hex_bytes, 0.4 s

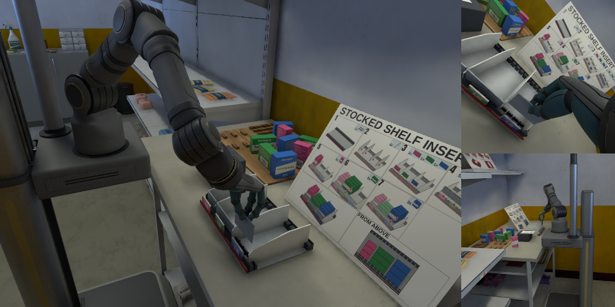R 40 389 509, 0 100 1, 90 0 43, 0, tips 13 33 105, 18 45 106, 3 46 105. Base. Camera 495, 1 44 90, 100 -3 0

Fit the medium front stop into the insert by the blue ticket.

7FE802806800800800FFF800800800800800800800800800800800800
